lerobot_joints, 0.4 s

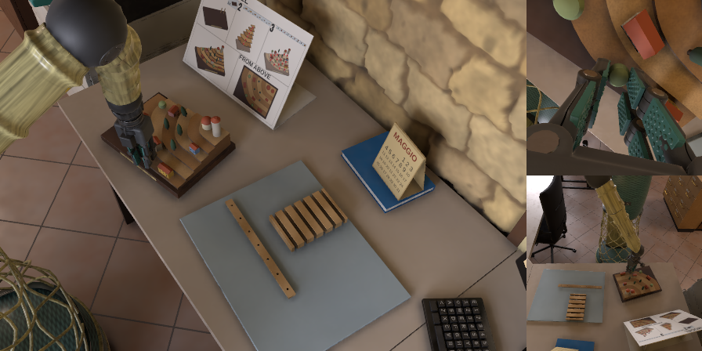R joints 120 -1 34 111 -70 -32 45, 613 58 65, 3 -2 -100, 64 -77 3, 22. Torso joints 649. Base. Camera 427 -886 1217, 30 51 -81, 86 -51 0
{"j1.pos": 119.8, "j2.pos": -1.0, "j3.pos": 33.8, "j4.pos": 110.6, "j5.pos": -69.5, "j6.pos": -32.2, "j7.pos": 44.8, "grip.pos": 19, "t1.pos": 649.3, "forward.pos": 0.0, "left.pos": 0.0, "turn_left.pos": 0.0}

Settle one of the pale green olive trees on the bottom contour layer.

{"j1.pos": 122.2, "j2.pos": -2.9, "j3.pos": 30.2, "j4.pos": 113.7, "j5.pos": -76.5, "j6.pos": -23.0, "j7.pos": 52.6, "grip.pos": 0, "t1.pos": 649.2, "forward.pos": 0.0, "left.pos": 0.0, "turn_left.pos": 0.0}
